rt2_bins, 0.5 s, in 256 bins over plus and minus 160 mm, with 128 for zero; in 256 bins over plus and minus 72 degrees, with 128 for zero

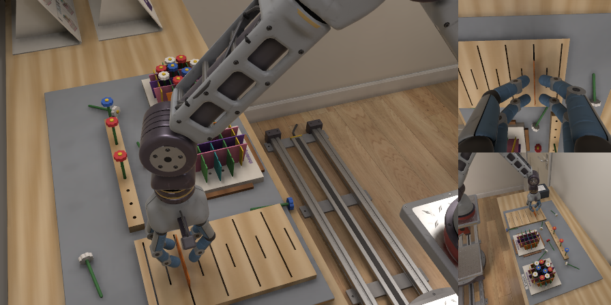R 783 -150 82, 0 0 -100, 100 0 0, 14, tips 18 -15 147, 18 15 147, -18 15 147, -18 -15 147. Base. Camera 862 333 777, -23 -68 -70, -95 32 0

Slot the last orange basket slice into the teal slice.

0 128 127 116 128 128 128 240 128 132 128 128 124 128 128 126 128 128 132 128 128 128 128
